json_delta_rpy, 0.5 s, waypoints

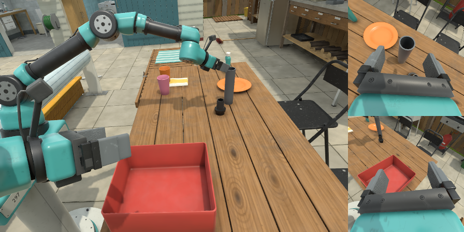R 598 -297 377, 74 61 -29, 67 -66 33, 94. L 921 410 232, 80 35 -48, 39 -92 -1, 91. Camera 737 -574 610, -6 83 -56, 100 1 -8

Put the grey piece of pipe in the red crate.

{"right": {"position": {"x": -0.1, "y": -0.1, "z": 0.1}}, "left": {"position": {"x": 68.8, "y": 22.3, "z": -53.6}, "rotation": {"roll": 0.1, "pitch": -0.2, "yaw": -0.1}}}
